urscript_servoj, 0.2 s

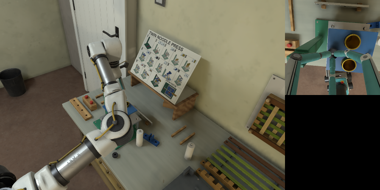R joints 124 22 -81 78 104 -106 -169, 714 -68 219, 1 4 -100, -66 -75 -3, 8, tips 0 -10 199, 9 5 200, -9 5 200. Torso joints 153. Base. Camera 114 -640 929, 64 42 -64, 58 -81 4
servoj([2.1599, 0.3829, -1.4129, 1.3681, 1.8113, -1.8536, -2.9494])
rq_move(243)
set_thumb([0.000, -0.010, 0.199])
set_index([0.009, 0.005, 0.200])
set_middle([-0.009, 0.005, 0.200])
set_torso([0.153])
set_base([0.000, 0.000, 0.0000])

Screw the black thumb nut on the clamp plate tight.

servoj([2.1494, 0.3887, -1.4156, 1.3830, 1.8054, -1.8440, -2.9429])
set_thumb([0.000, -0.011, 0.199])
set_middle([-0.010, 0.005, 0.200])
